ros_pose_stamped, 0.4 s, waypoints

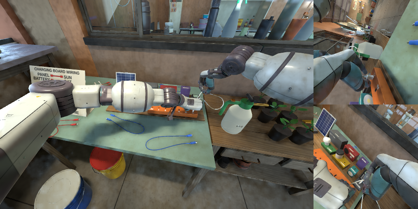R 817 -182 190, 0 0 -100, 95 30 0, 0, tips 24 48 134, 28 64 136, 9 56 80. L 793 -148 79, 64 -22 -73, 8 97 -22, 10, tips 21 -37 153, 23 -80 155, 9 -55 90. Base. Camera 233 12 573, 74 10 -66, 14 -99 0
right_pose: {position: {x: 0.8167, y: -0.1823, z: 0.1896}, orientation: {x: 0.592, y: 0.806, z: -0.001, w: 0.003}}
right_gripper: {position: 0.0000}
right_thumb: {thumb_x: 0.0237, thumb_y: 0.0482, thumb_z: 0.1341}
right_index: {index_x: 0.0279, index_y: 0.0644, index_z: 0.1357}
right_middle: {middle_x: 0.0088, middle_y: 0.0557, middle_z: 0.0796}
left_pose: {position: {x: 0.7932, y: -0.1475, z: 0.0787}, orientation: {x: 0.000, y: 0.931, z: -0.120, w: 0.345}}
left_gripper: {position: 0.0100}
left_thumb: {thumb_x: 0.0212, thumb_y: -0.0370, thumb_z: 0.1534}
left_index: {index_x: 0.0232, index_y: -0.0799, index_z: 0.1554}
left_middle: {middle_x: 0.0088, middle_y: -0.0549, middle_z: 0.0901}
base: {forward: 0.0000, left: 0.0000, turn_left: 0.000}

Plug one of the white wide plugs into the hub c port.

right_pose: {position: {x: 0.8183, y: -0.1850, z: 0.1881}, orientation: {x: 0.592, y: 0.806, z: -0.001, w: 0.003}}
right_gripper: {position: 0.0005}
right_thumb: {thumb_x: 0.0245, thumb_y: 0.0534, thumb_z: 0.1316}
right_index: {index_x: 0.0289, index_y: 0.0594, index_z: 0.1327}
right_middle: {middle_x: 0.0088, middle_y: 0.0549, middle_z: 0.0803}
left_pose: {position: {x: 0.7878, y: -0.1459, z: 0.0824}, orientation: {x: 0.000, y: 0.931, z: -0.120, w: 0.345}}
left_gripper: {position: 0.0107}
left_thumb: {thumb_x: 0.0210, thumb_y: -0.0361, thumb_z: 0.1534}
left_index: {index_x: 0.0231, index_y: -0.0802, index_z: 0.1550}
left_middle: {middle_x: 0.0088, middle_y: -0.0539, middle_z: 0.0933}
base: {forward: -0.0001, left: -0.0001, turn_left: 0.000}
